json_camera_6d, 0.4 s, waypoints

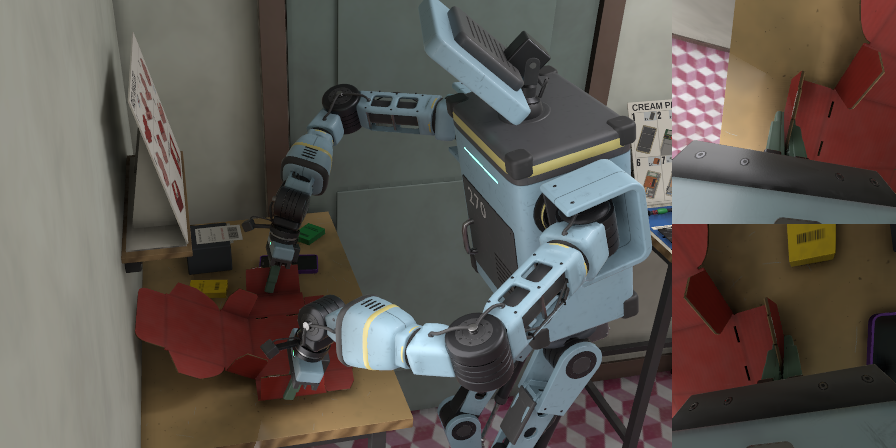R -157 147 1855, -27 92 29, -17 -34 92, 2. L -91 328 1539, -33 76 56, -17 -63 76, 2. Base. Camera 1089, 0 -87 -50
{"right": {"position": [-0.157, 0.147, 1.855], "rotation": [-0.947, -0.199, -0.253, -0.175, -0.342, 0.923], "gripper": 0.002}, "left": {"position": [-0.091, 0.328, 1.539], "rotation": [-0.930, -0.154, -0.334, -0.168, -0.631, 0.758], "gripper": 0.002}, "base": [0.000, 0.000, 0.000]}

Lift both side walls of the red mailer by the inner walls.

{"right": {"position": [-0.154, 0.124, 1.814], "rotation": [-0.930, -0.158, -0.331, -0.172, -0.610, 0.774], "gripper": 0.004}, "left": {"position": [-0.097, 0.278, 1.539], "rotation": [-0.945, -0.200, -0.259, -0.173, -0.367, 0.914], "gripper": 0.004}, "base": [0.000, 0.000, 0.000]}
